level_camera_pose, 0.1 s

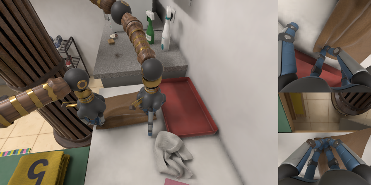R -235 574 341, 0 100 0, 64 0 77, 0, tips 0 -10 180, 10 -1 180, 1 8 183, -12 -4 181. L 32 574 381, 0 100 0, -100 0 8, 0, tips 0 12 182, 116 0 177, 0 -5 182, -116 0 177. Base. Camera 1419, -4 74 68, 100 5 0
R441643335500600500564500577000t500500500i500500500m500500500r500500500 L508644345500600500400500508000t500500500i500500500m500500500r500500500 B500500500

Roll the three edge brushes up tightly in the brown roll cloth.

R441643334t500524485i467501476m499462475r536504474 L508644344500600500400500509000t500471481m500535476
